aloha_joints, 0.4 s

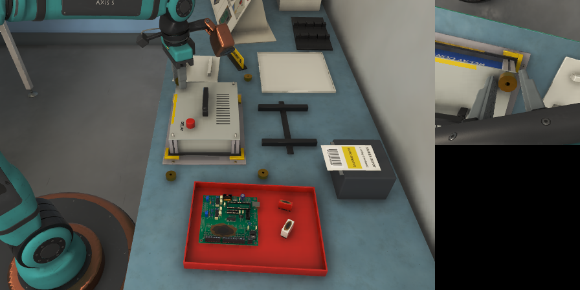R joints -49 -9 117 0 71 18, 381 373 72, 0 0 -100, -53 85 0, 32. Camera 582 -466 671, -8 70 -70, 99 11 0
[-0.864, -0.149, 2.048, -0.006, 1.243, 0.313, 0.30]

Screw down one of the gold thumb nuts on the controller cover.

[-0.864, -0.149, 2.048, -0.005, 1.242, -0.713, 0.30]
